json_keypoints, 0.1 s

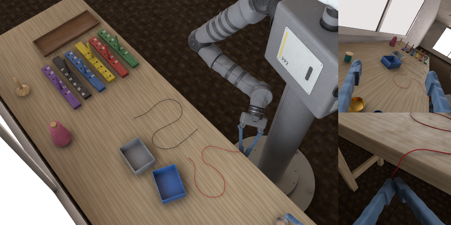R 277 43 740, 63 57 -53, 75 -62 22, 0. L 420 404 985, 56 -83 -7, -78 -55 29, 124. Camera 767 508 2149, -19 -48 -86, -89 46 -6
{"right": {"points": [201.8, -25.4, 803.6, 269.5, 49.5, 737.8, 284.5, 37.0, 742.2]}, "left": {"points": [352.9, 503.9, 993.2, 363.2, 365.0, 1006.0, 475.9, 444.0, 963.7]}}

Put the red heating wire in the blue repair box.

{"right": {"points": [203.8, -24.2, 800.8, 265.3, 55.6, 733.2, 292.4, 33.1, 740.9]}}
